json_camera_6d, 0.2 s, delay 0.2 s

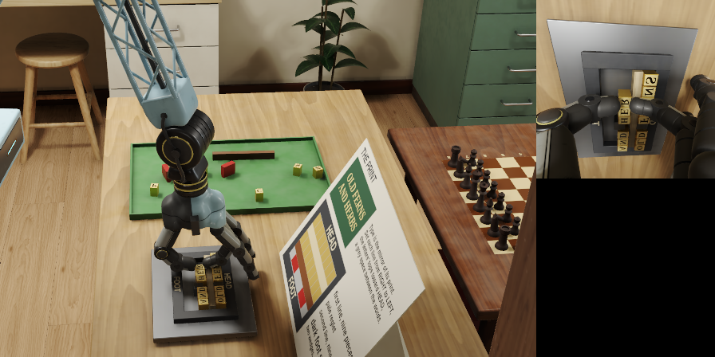R -126 164 1555, 4 84 55, 99 -11 8, 11, tips 0 -19 158, 30 95 176, 0 15 160, -30 95 176. Camera 1030, 3 -84 -55
{"arm": {"position": [-0.126, 0.164, 1.555], "rotation": [-0.128, -0.540, 0.832, 0.991, -0.107, 0.083], "gripper": 0.011, "thumb": [0.000, -0.019, 0.158], "index": [0.030, 0.095, 0.176], "middle": [0.000, 0.015, 0.160], "ring": [-0.030, 0.095, 0.176]}}

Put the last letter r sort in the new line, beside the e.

{"arm": {"position": [-0.126, 0.164, 1.555], "rotation": [-0.129, -0.539, 0.832, 0.991, -0.107, 0.083], "gripper": 0.018, "thumb": [0.000, -0.022, 0.158], "index": [0.030, 0.118, 0.162], "middle": [0.000, 0.020, 0.160], "ring": [-0.030, 0.118, 0.163]}}
